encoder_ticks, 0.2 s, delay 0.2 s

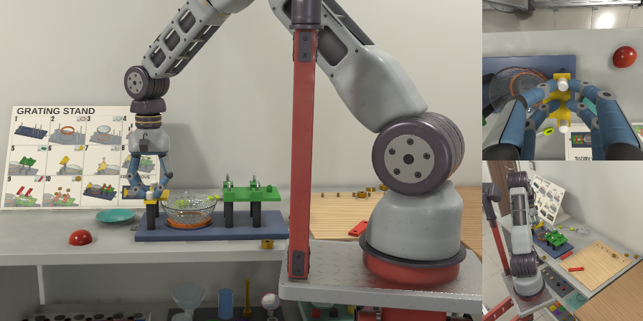R joints -66 38 94 0 48 -36, 519 546 946, 0 0 -100, -20 98 0, 14, tips 19 -15 147, 18 16 147, -18 13 147, -18 -12 147. Torso joints 428. Base. Camera -589 170 1281, 96 14 -22, 15 -99 0
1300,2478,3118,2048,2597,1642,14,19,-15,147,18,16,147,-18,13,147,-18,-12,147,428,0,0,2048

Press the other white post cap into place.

1300,2474,3117,2048,2601,1642,0,19,-10,145,18,9,145,-18,7,144,-18,-7,144,428,0,0,2048
